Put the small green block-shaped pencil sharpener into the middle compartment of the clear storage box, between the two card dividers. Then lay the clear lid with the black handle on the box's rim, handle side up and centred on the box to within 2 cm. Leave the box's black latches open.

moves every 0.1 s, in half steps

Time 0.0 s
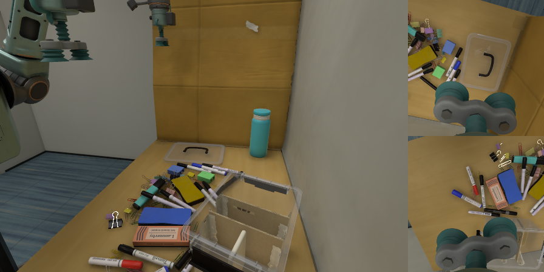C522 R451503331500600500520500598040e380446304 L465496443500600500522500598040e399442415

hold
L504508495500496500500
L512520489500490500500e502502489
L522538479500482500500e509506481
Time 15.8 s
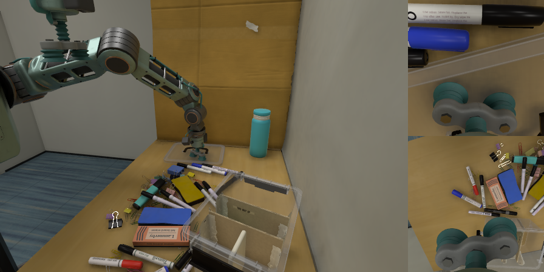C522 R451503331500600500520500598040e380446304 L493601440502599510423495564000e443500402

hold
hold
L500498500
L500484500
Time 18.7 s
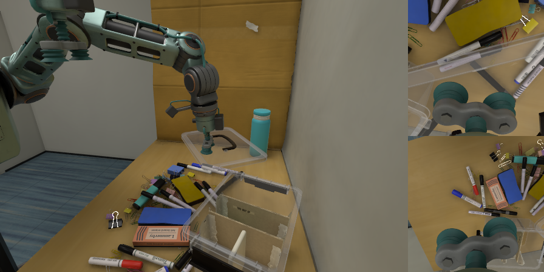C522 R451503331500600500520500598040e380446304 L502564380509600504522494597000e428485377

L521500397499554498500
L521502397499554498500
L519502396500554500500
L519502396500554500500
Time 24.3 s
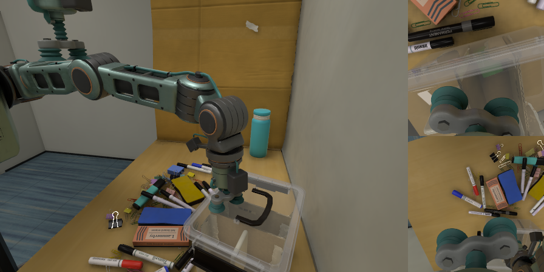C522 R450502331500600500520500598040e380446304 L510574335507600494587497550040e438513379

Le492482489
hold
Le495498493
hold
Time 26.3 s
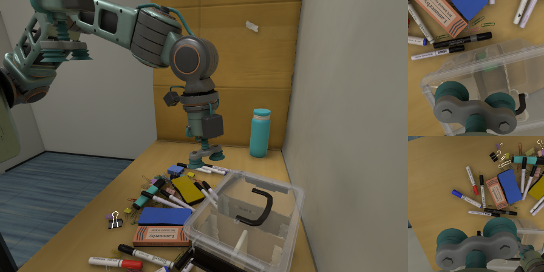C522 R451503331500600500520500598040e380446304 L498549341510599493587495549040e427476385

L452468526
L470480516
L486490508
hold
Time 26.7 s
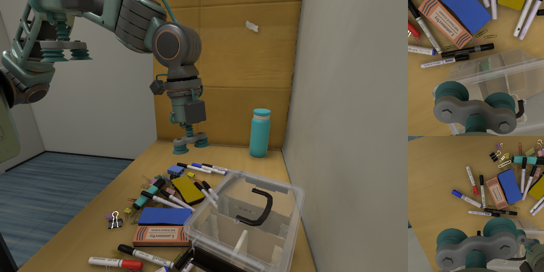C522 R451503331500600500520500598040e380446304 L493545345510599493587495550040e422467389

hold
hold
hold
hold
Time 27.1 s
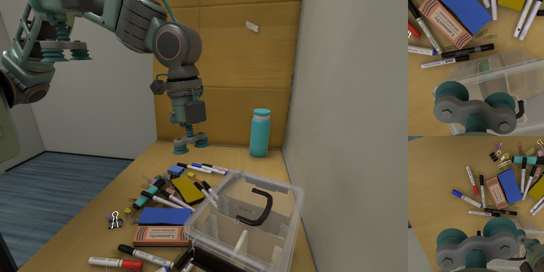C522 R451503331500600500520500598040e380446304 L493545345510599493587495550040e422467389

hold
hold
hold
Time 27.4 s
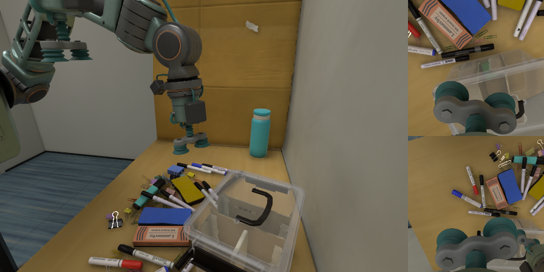C522 R451503331500600500520500598040e380446304 L493545345510599493587495550040e422467389

hold
hold
hold
hold
hold
hold
hold
hold
hold
hold
hold
hold
hold
hold
hold
hold
hold
hold
hold
hold
hold
hold
hold
hold
hold
hold
hold
hold
hold
hold
hold
hold
L500500500
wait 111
done
